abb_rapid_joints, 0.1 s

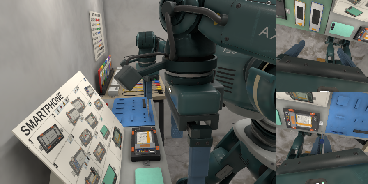R joints 91 42 -77 127 -81 101 -116, 335 -131 975, 0 -1 -100, 37 -93 1, 13. L joints 141 78 -113 129 114 -105 51, 301 315 1051, 0 0 -100, 0 -100 0, 110. Torso joints 344. Base. Camera 368 562 1248, 1 -94 -35, -100 1 -5
T_ROB_R: MoveAbsJ [90.6,41.9,-76.9,126.9,-81.3,100.9,-115.9], vmax, fine, tool0;
T_ROB_R: g_MoveTo 12.7;
T_ROB_L: MoveAbsJ [140.8,78.4,-113.3,128.8,114.5,-104.6,51.4], vmax, fine, tool0;
T_ROB_L: g_MoveTo 110.0;
Set_torso [343.5];
Set_base [0.0,0.0,0.0];

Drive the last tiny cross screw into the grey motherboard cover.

T_ROB_R: MoveAbsJ [90.5,31.6,-77.3,122.8,-82.2,100.7,-130.2], vmax, fine, tool0;
T_ROB_R: g_MoveTo 0.2;
T_ROB_L: MoveAbsJ [140.8,78.5,-113.2,128.7,114.5,-104.7,51.4], vmax, fine, tool0;
Set_base [-0.1,0.0,0.0];
